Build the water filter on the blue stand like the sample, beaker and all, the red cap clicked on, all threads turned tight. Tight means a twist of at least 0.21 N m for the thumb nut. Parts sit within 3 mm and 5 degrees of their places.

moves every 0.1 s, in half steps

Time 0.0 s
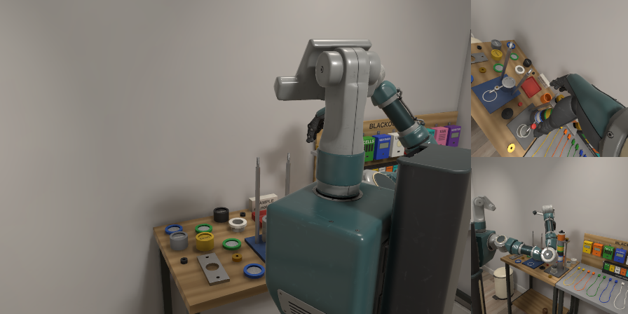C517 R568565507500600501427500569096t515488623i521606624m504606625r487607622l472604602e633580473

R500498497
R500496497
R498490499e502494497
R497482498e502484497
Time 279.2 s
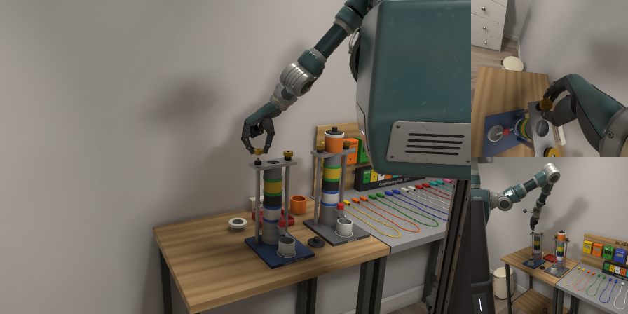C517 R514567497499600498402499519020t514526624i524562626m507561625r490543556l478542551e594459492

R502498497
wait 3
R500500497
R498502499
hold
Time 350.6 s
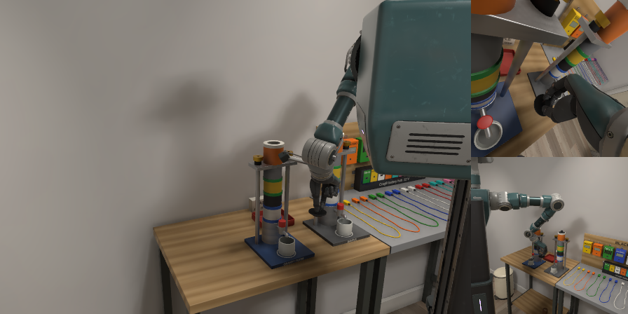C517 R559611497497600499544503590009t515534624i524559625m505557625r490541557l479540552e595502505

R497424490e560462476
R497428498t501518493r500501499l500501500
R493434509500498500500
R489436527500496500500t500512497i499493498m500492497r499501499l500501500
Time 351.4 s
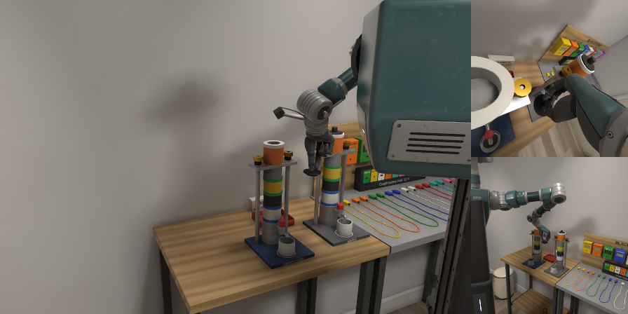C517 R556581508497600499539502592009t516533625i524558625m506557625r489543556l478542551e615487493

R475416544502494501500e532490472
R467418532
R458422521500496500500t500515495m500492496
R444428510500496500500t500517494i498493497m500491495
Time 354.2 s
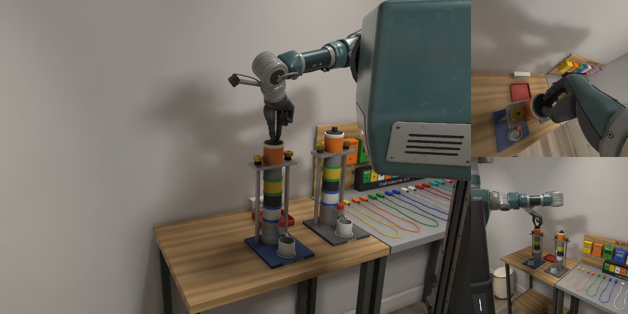C517 R526559503501600501531499595009t515533624i523558625m506556625r489543556l478542551e594498505

R501502496t499514496m500491495
Rt500516495i499493498m500490495
Rt500518494i499492497m499489494
Rt500519493
Rt500510497i499496498m500494497
R500500497t501500500i500501500m501500500
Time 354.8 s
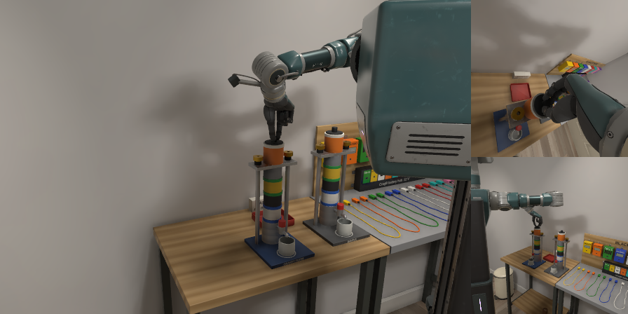C517 R526559503501600501531499595009t515533624i524558625m506556625r489543556l478542551e594498505

Rt500499500i500501500m501501500
Rt500498500i500502500m500502500
Rt500498500i499502500m500502500
Rt500497500i499503500m500503500
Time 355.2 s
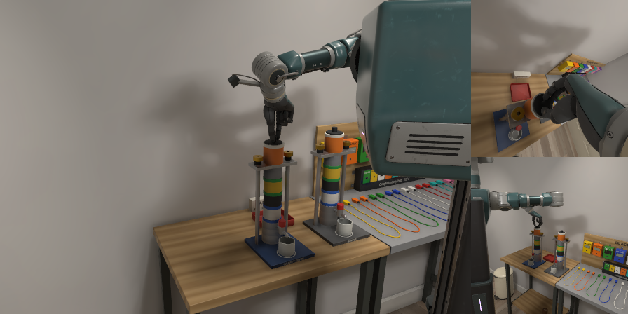C517 R526559503501600501531499595014t515531624i524560625m507559625r489543556l478542551e594498505

Rt500492500i500508500m500511500r500500503l501498502
R502498497t500488500i500513500m500515500r500499504l500499503
Rt500484500i500517500m500518500r500498507l501498506
Ri500514501m500514501r500499504l500499504
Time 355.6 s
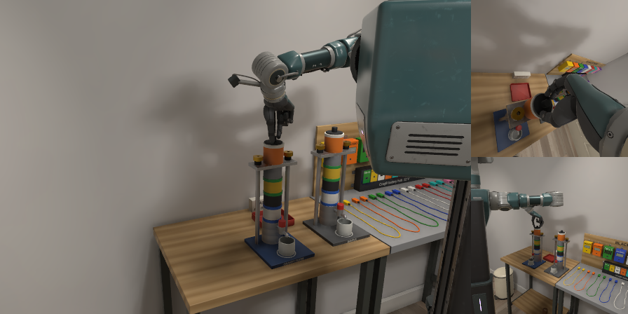C517 R526559503501600501531499595039t515519625i524573625m507573625r490541560l478540554e595498505

Ri500509500r500500504
Rm500504500r500500502l500500502
Rr500500502
Rr500500502l501500502
hold
Rr500499501
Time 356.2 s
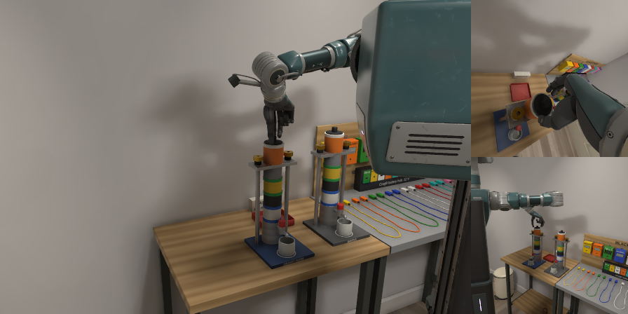C517 R526559503501600501531499595055t515512625i524582625m507582625r490540566l478540559e595498505

Rr500499501l500500501
hold
R501490498
R503474502
R506460515
R512452530e533492488
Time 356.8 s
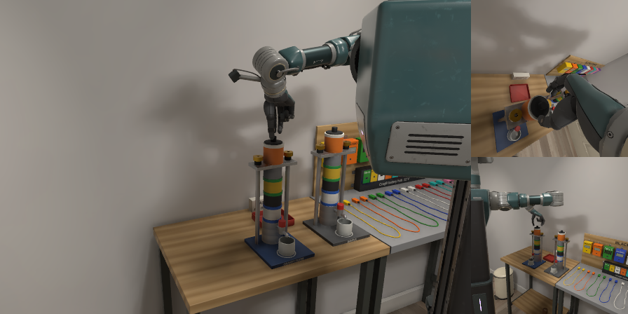C517 R527555505501600501531499595055t515512625i524582625m507582625r490540566l478539560e596497504

R516454538
R517462534
R524464531
R535458533
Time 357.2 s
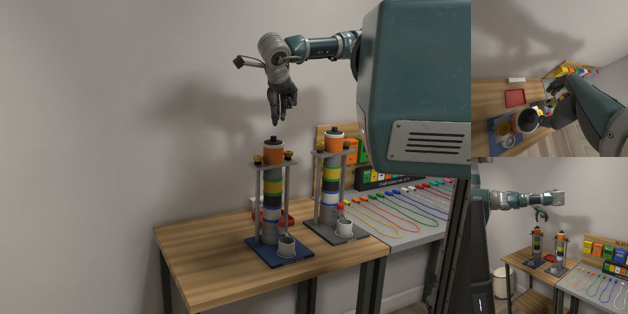C517 R530547512501600501531499595055t515512625i524582625m507582625r490540566l478540560e603495501

R549456538e560460463
R560464540
R563474539503500500500
R556482536
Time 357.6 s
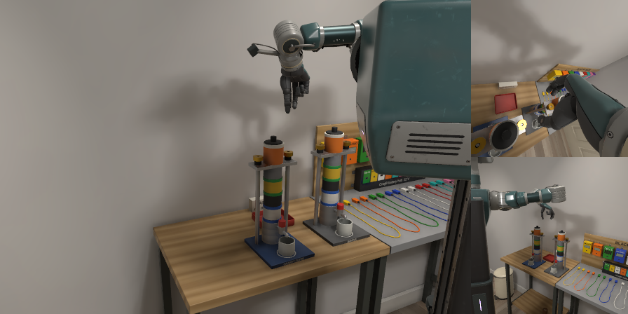C517 R541539521501600502531498595055t515512625i524582625m507582625r490540566l478540560e615488493

R541492535
R527504534
R514514531
R509518525
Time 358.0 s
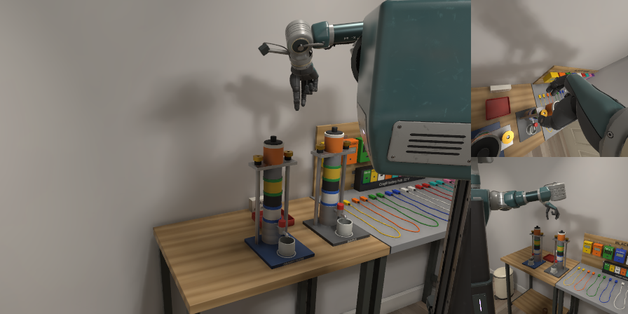C517 R548540528501600502531497595055t515512625i524582625m507582625r490540566l478540560e621485489

R505514517
hold
hold
hold
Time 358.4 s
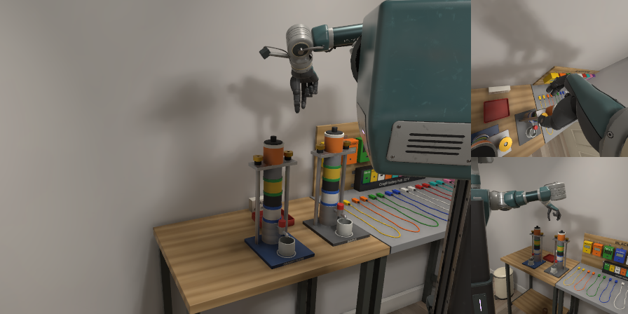C517 R548542531501600502531497595055t515512625i524582625m507582625r490540566l478540560e621485488

hold
hold
R497500498
hold
R497498498
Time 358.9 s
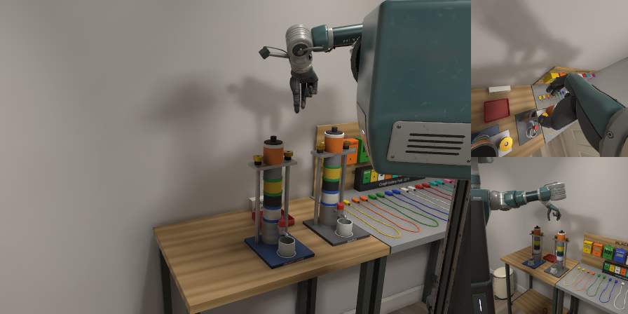C517 R548542531501600503531497595055t515512625i524582625m507582625r490540566l478540560e621485489

hold
hold
hold
hold
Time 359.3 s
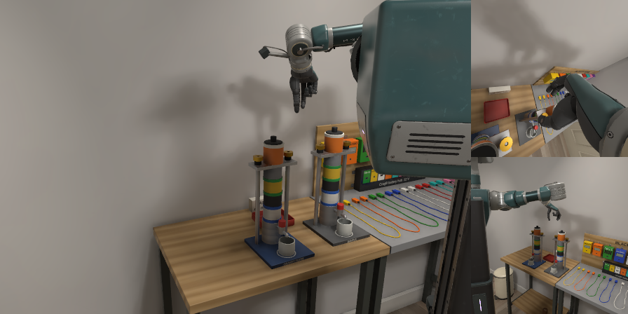C517 R548542531501600503531497595055t515512625i524582625m507582625r490540566l478540560e621485489

hold
hold
hold
hold
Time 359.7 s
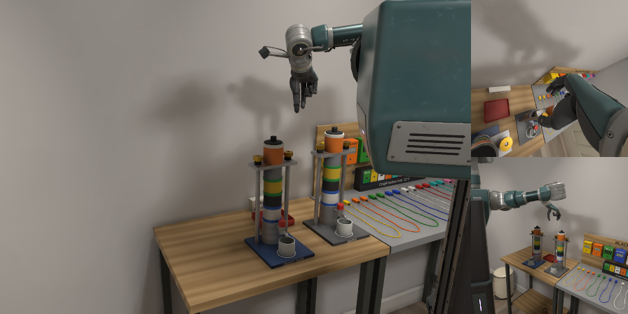C517 R548542531501600503531497595055t515512625i524582625m507582625r490540566l478540560e621485489

done
